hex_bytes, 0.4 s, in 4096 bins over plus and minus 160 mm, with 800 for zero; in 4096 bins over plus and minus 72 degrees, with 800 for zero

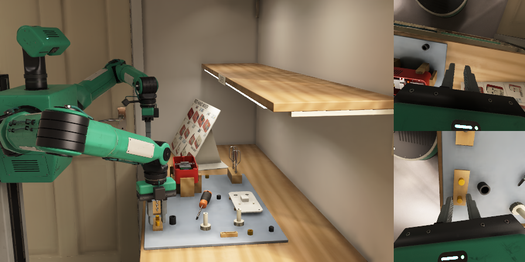R -125 538 1236, 0 100 1, 94 -1 35, 28. L -205 400 1777, -1 100 0, -9 -1 100, 20. Base. Camera 577, 0 21 98, 100 1 0

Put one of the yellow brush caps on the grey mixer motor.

7FF7FA80C8047FE7FFFFF800800800800800800D10800800800
